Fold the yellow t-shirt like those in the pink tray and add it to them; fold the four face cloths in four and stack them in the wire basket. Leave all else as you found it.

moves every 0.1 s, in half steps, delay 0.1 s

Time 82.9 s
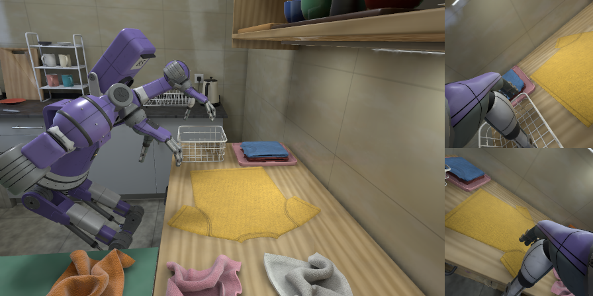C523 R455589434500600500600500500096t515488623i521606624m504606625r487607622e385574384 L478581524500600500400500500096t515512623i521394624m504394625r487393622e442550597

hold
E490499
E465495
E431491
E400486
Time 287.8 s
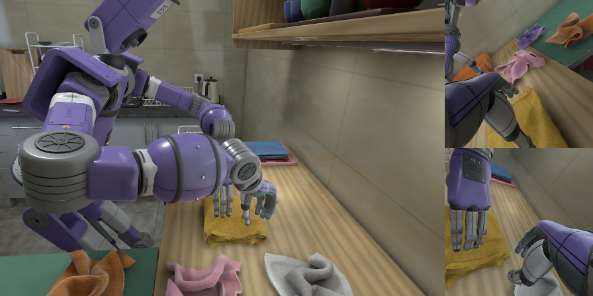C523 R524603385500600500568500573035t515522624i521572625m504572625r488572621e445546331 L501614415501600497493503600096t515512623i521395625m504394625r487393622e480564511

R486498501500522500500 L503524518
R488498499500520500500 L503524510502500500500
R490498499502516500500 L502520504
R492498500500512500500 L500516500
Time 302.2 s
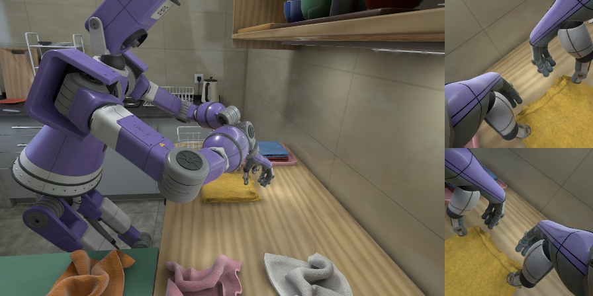C523 R533617452486599506592510538043t515518624i521576625m504576626r488576621e482568372 L529620480489599490401490510044t515482624i521424625m504424625r487424622e459578542

R502542500 L500534500
R500540500 L500532500
R500532500 L500524500
R498524500 L500520500
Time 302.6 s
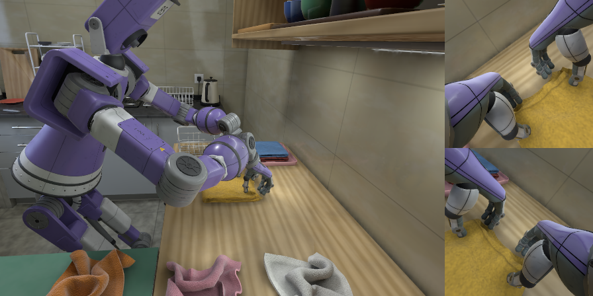C523 R534626453485599507592511538043t515518624i521576625m504576626r488576621e480572374 L529626479488599489401489511044t515482624i521424625m504424625r487424622e457581541

R500518500 L500516500
Le500496502
hold
Rm500501500
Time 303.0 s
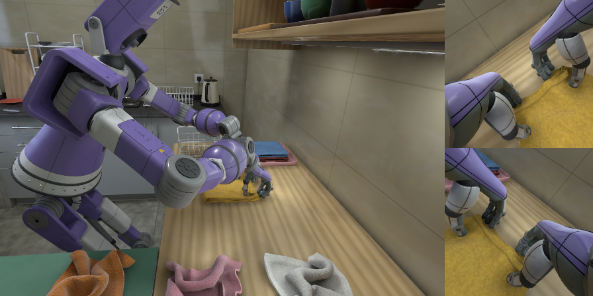C523 R534628453486599507592511538043t515517624i521576625m504575625r488576621e480574375 L529628479488599489401490511044t515483624i521424625m504425625r487424622e457581541

Lm500498501
Rt499500500
hold
Rm500501500
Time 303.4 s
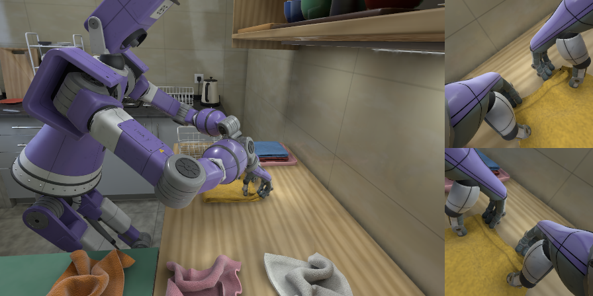C523 R533628453486599507592511538043t515517624i521576625m504576625r488576621e480574375 L529628479488599489401490511044t515483624i521424625m504425625r487424622e457581541

Rt500504500i500496500m500497500r500496500 Lt500496500i500503500m500502501r500504500
Rt500505500i500495500m500496500r500495500 Lt500495500i500504500m500504500r500505500
Rt500505500i500495500 Lt500495500i500504500m500504500r500505500
Rt500505500i500495500m500496500r500495500 Lt500495500i500504500m500504500r500505500
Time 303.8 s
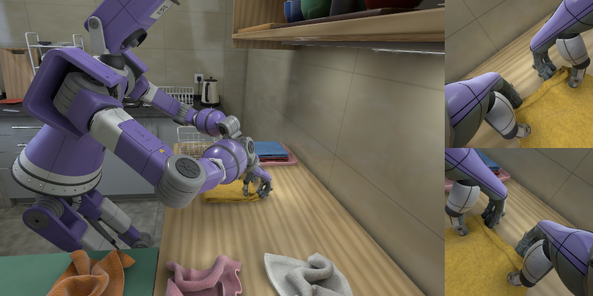C523 R533628453485599507592511538038t515519625i521572625m504573625r488573621e480574375 L529628479488599489401490511038t515480624i521427625m504428625r487428622e457581541

Rt500505500i500495500m500496500r500496500 Lt500495500i500504500m500504501r500505500
Rt500505500i500495500m500496500r500495500 Lt500495500i500504500m500504501r500505500
Rt500506499i500495500m500496500r500495500 Lt500494499i500504500m500504500r500505500
Rt500507499i500495500m500496500r500495500 Lt500494500i500504500m500505500r500505500
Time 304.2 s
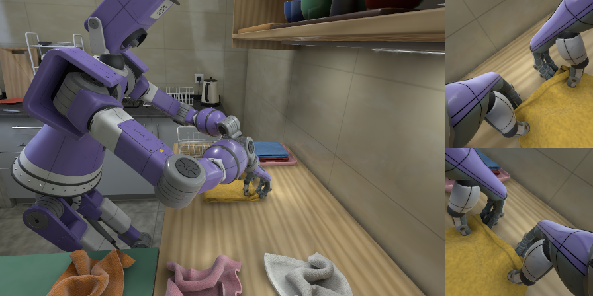C523 R533628453485599507592511538030t515522625i521566625m504568625r488567621e480574375 L529628479488599489401489511030t515477625i521432625m504433625r488434622e457581541

Ri500495500m500496501r500495500 Li500504500m500505500r500505500
Ri500495500m500496500r500495500 Lt499495500i500505500m500504500r500505500
Rt499505500i500494500m500495500r500495500 Lt499493499i500505500m500505500r500505500
Rt499505500i500494500m500494500r500495500 Lt500492499i500505500m500505500r500505500
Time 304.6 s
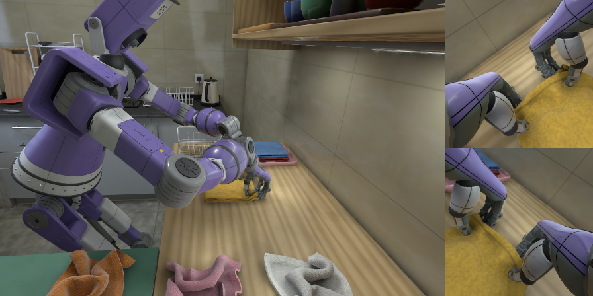C523 R533628453485599507592511538021t516525624i521560626m504563625r488561622e480574375 L529628479488599489401489511022t515474625i521437625m504439625r487440622e457581541

Rt499506500i500493500m500495500r500495500 Li500505500m500505500r500506500
Rt500508500i500493500m500494500r500495500 Lt500493500i500506500m500505500r500506500
Rt500503499i500492499m500494500r500494500 Lt500499500i500506500m500505500r500506500
Ri500492498m500494500r500494500 Li500507499m500506499r500506500
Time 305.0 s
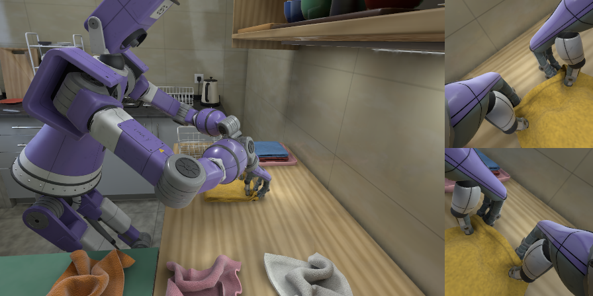C523 R533628453485599507592511538013t515527626i521554627m504556626r488556622e480574375 L529628479488599489401489511013t515471625i521442626m504444626r487447622e457581541

Rm500494499r500494499 Li500507499m500506499r500505500
Rm500494500r500494499 Li500507499m500506499
Rt500506499m500499499 Li500506499m500505500
R500504498t500515497i499494498m500498498 Li500507498m500504500
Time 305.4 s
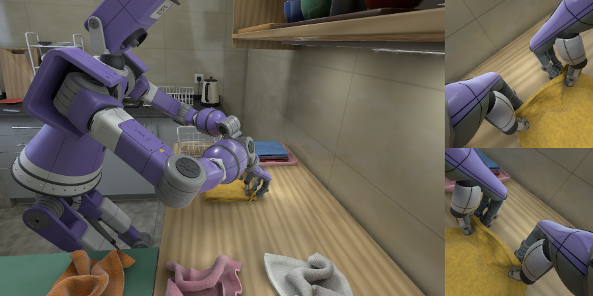C523 R534628453485599507592511538008t516526625i521548625m504550626r487549622e480574375 L529628479488599489401489511009t516473625i521447626m504450626r487453622e457581541

Rt501523494i498489495m501496497 Lt500487497m500502498
Rt502525492i498488494m501494497 Lt501478494i499509496m500504497
R500504498 Lt502471491i498513494m500506496
Ri499487494
